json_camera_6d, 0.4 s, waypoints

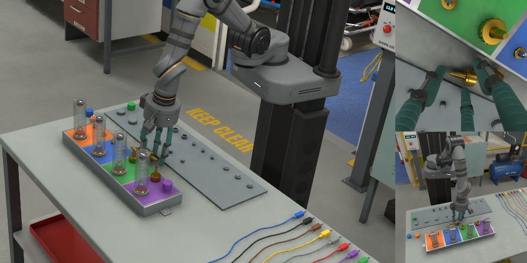R -132 72 1802, -19 81 56, -91 7 -41, 52. Base. Camera 990, 9 -86 -50
{"arm": {"position": [-0.132, 0.072, 1.802], "rotation": [0.374, 0.587, -0.718, -0.908, 0.073, -0.413], "gripper": 0.052}, "base": [0.000, 0.000, 0.000]}

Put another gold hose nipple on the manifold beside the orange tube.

{"arm": {"position": [-0.132, 0.072, 1.802], "rotation": [0.374, 0.587, -0.718, -0.908, 0.074, -0.412], "gripper": 0.026}, "base": [0.000, 0.000, 0.000]}
